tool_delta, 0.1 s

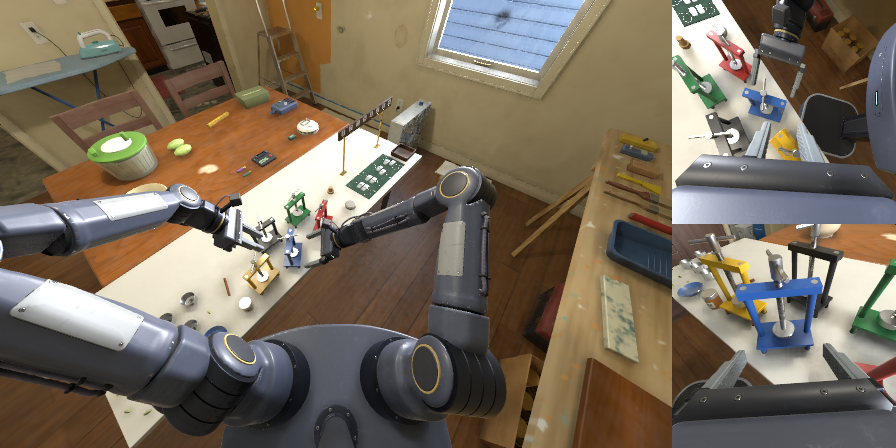R -98 714 401, -81 58 0, -1 0 100, 110. L -227 559 344, 54 84 8, 22 -4 -98, 37. Camera 767, 0 81 59, 100 0 0

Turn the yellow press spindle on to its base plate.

R524491459501493498501 L478506492497509504500
